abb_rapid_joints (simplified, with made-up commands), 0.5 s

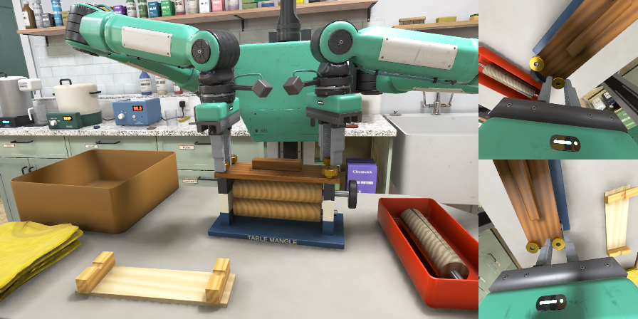R joints 115 32 -110 106 -71 79 166, 543 -116 147, -1 0 -100, 99 -13 -1, 25. L joints 91 32 -79 111 -85 100 -162, 510 92 149, 0 0 -100, -87 -49 0, 25. Torso joints 603. Base. Camera 1138 32 334, -94 -18 -29, -17 98 -5
T_ROB_R: MoveAbsJ [114.9,32.1,-110.2,106.0,-70.7,78.7,165.6], v10, fine, tool0;
T_ROB_R: g_MoveTo 25.2;
T_ROB_L: MoveAbsJ [90.9,32.1,-79.3,111.0,-85.4,100.3,-161.6], v10, fine, tool0;
T_ROB_L: g_MoveTo 25.1;
Set_torso [603.3];
Set_base [0.0,0.0,0.0];

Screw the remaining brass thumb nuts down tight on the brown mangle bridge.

T_ROB_R: MoveAbsJ [114.7,32.0,-110.3,106.0,-70.8,78.6,165.7], v10, fine, tool0;
T_ROB_R: g_MoveTo 35.2;
T_ROB_L: MoveAbsJ [90.7,32.3,-79.6,111.0,-85.4,99.6,-164.9], v10, fine, tool0;
T_ROB_L: g_MoveTo 21.2;
Set_torso [605.7];
Set_base [-0.1,-0.1,0.0];
